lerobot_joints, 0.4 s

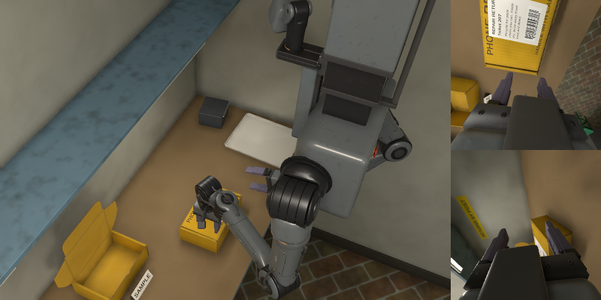R joints -39 17 -29 98 34 17 103, 300 -192 128, 97 2 -24, -24 0 -97, 80. L joints -5 6 -32 106 13 -98 -69, 348 82 145, 0 0 -100, -100 -2 0, 54. Torso joints 628. Base. Camera -88 939 1603, 27 -61 -74, -91 -42 2
{"right_j1.pos": -38.7, "right_j2.pos": 16.8, "right_j3.pos": -29.4, "right_j4.pos": 98.5, "right_j5.pos": 33.9, "right_j6.pos": 17.1, "right_j7.pos": 102.5, "right_grip.pos": 85, "left_j1.pos": -5.4, "left_j2.pos": 5.5, "left_j3.pos": -32.1, "left_j4.pos": 106.1, "left_j5.pos": 12.6, "left_j6.pos": -98.5, "left_j7.pos": -69.0, "left_grip.pos": 57, "t1.pos": 627.9, "forward.pos": 0.0, "left.pos": 0.0, "turn_left.pos": 0.0}

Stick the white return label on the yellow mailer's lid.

{"right_j1.pos": -38.6, "right_j2.pos": 16.8, "right_j3.pos": -29.3, "right_j4.pos": 98.5, "right_j5.pos": 33.9, "right_j6.pos": 17.2, "right_j7.pos": 102.5, "right_grip.pos": 85, "left_j1.pos": -9.9, "left_j2.pos": 6.4, "left_j3.pos": -22.4, "left_j4.pos": 111.6, "left_j5.pos": 11.0, "left_j6.pos": -100.1, "left_j7.pos": -76.6, "left_grip.pos": 85, "t1.pos": 627.9, "forward.pos": 0.0, "left.pos": 0.0, "turn_left.pos": 0.0}
